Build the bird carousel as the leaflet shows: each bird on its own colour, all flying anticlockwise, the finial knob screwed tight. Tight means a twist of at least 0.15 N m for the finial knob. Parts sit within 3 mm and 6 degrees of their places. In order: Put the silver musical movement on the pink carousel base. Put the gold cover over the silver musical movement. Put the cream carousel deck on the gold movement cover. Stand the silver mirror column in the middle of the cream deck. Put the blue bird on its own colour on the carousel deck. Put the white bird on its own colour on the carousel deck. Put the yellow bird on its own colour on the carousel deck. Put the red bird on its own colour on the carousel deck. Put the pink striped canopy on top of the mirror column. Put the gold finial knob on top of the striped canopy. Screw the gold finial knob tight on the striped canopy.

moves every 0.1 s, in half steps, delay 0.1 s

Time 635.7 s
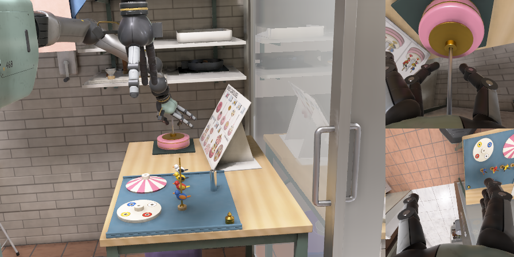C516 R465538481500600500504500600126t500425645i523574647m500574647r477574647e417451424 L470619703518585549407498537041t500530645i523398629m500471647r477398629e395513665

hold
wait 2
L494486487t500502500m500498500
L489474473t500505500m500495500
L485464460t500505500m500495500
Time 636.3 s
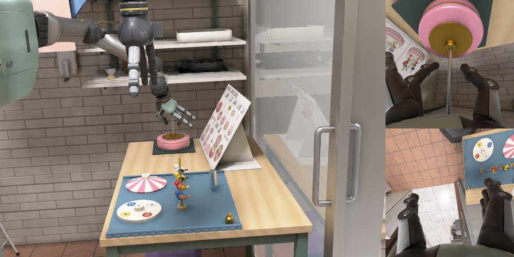C516 R465538481500600500504500600126t500425645i523574647m500574647r477574647e417451424 L469618702518585549407498537044t500532645i523398629m500470647r477398629e393512665

L479462449m500496500
L480468429498500501500
L481478409494500502500
L483490393491500504500t500501500
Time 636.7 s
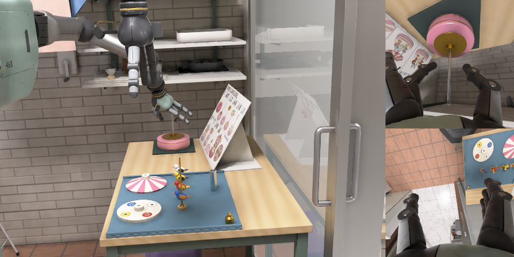C516 R465538481500600500504500600126t500425645i523574647m500574647r477574647e417451424 L466611689518586549407499538052t500536645i523398629m500466647r477398629e389511667

L484498380489502505500
L486504376489502505500
L484508378489502505500e550498485
L485510379489500505500e558498482
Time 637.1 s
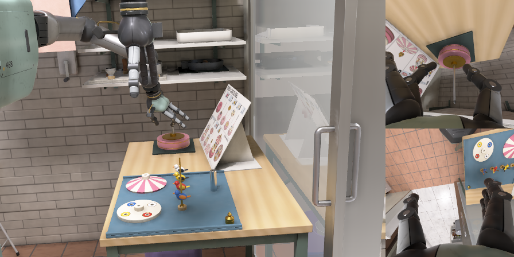C516 R465538481500600500504500600126t500425645i523574647m500574647r477574647e417451424 L462612660516590540408499539053t500536645i523398629m500465647r477398629e395511665

L487510378489500505500e564506476
L486512376489502505500
L487512378489502505500
L488510380488502503500e572502460
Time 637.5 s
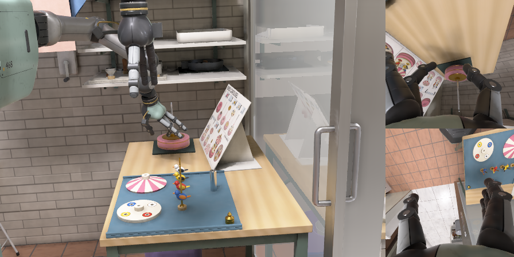C516 R465538481500600500504500600126t500425645i523574647m500574647r477574647e417451424 L459614637514593534408499540053t500536645i523398629m500465647r477398629e408513659

L485512379488502503500e581486452
L485510379489502505500e584488445
L485510379489500505500e582494436
L487512378489500505500e580496433
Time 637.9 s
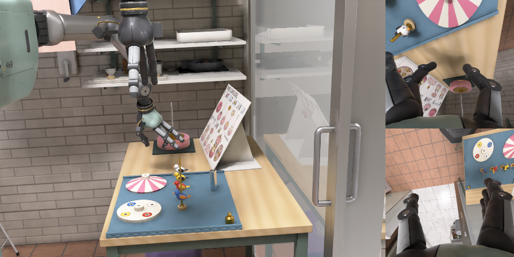C516 R465538481500600500504500600126t500425645i523574647m500574647r477574647e417451424 L456617611511596526409499541053t500536645i523398629m500465647r477398629e426511648

L487510378489502505500e574502428
L485510379487502506500e562512428
L485512379486502505500e554518427
L487512378488502503500
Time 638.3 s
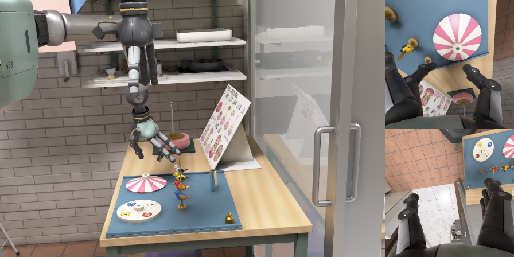C516 R465538481500600500504500600126t500425645i523574647m500574647r477574647e417450424 L453620584507598518409499542053t500536645i523398629m500465647r477398629e440513632

L485512379488502503500
L486512381489502505500
L488514383489502505500e536522417
L488516394488500503500
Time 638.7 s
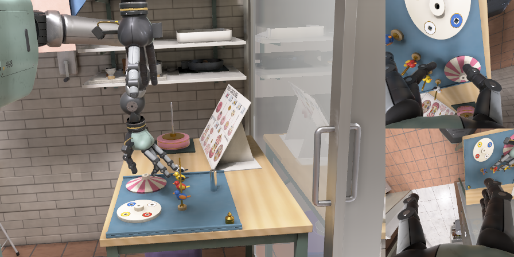C516 R465538481500600500504500600126t500425645i523574647m500574647r477574647e417451424 L450623555503600509410499544053t500536645i523398629m500465647r477398629e449518613

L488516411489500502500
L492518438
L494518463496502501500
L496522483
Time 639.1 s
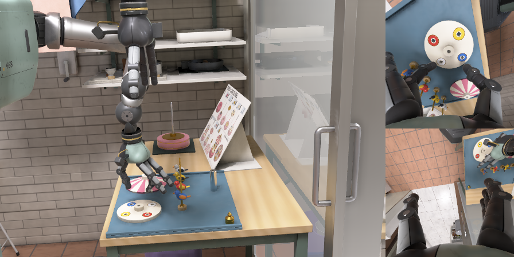C516 R465538481500600500504500600126t500425645i523574647m500574647r477574647e417451424 L449627540502600504410500544053t500536645i523398629m500465647r477398629e452523603

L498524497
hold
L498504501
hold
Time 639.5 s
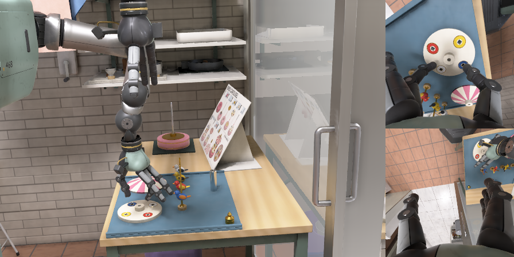C516 R465538481500600500504500600126t500425645i523574647m500574647r477574647e417451424 L448631539502600503410500544053t500536645i523398629m500465647r477398629e451526602

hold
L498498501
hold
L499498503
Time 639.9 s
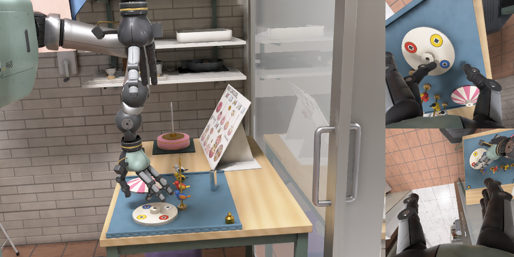C516 R465538481500600500504500600126t500425645i523574647m500574647r477574647e417451424 L449631539502600503410500544053t500536645i523398629m500465647r477398629e451526602

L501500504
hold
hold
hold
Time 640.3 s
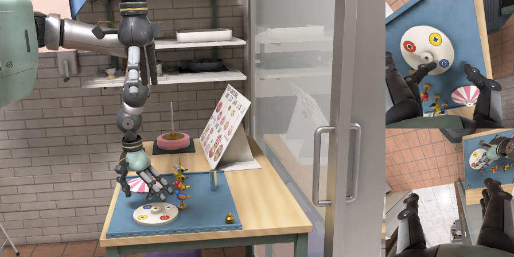C516 R465538481500600500504500600126t500425645i523574647m500574647r477574647e417451424 L449631540502600503410500544053t500536645i523398629m500465647r477398629e451526603

L500490500
L503482498502498499500
L516480491503496498500
L530482484508496497500e512480465
L543482478509494496500e516470445
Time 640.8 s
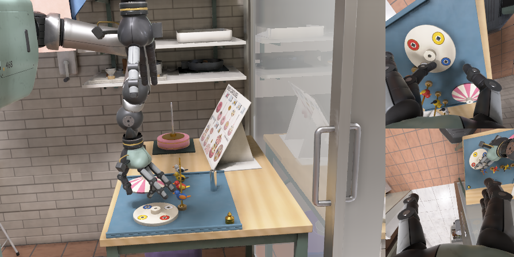C516 R465538481500600500504500600126t500425645i523574647m500574647r477574647e417451424 L452628538503600505409500542053t500536645i523398629m500465647r477398629e453523599

L548486474511492495500e516464431
L538498481509494496500e509482443
L524510489e504498463
L509520496502500499500e500510483
